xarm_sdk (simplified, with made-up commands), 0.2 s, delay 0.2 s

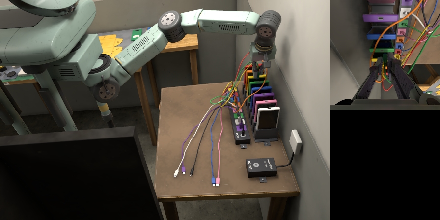R 835 154 980, -5 29 -96, -99 -13 1, 12. Base. Camera 720 -829 1665, -22 72 -66, 97 17 -15
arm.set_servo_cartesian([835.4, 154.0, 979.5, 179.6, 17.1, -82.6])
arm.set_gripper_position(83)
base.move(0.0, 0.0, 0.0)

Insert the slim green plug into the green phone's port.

arm.set_servo_cartesian([844.2, 154.3, 977.9, 179.9, 17.2, -82.7])
arm.set_gripper_position(0)
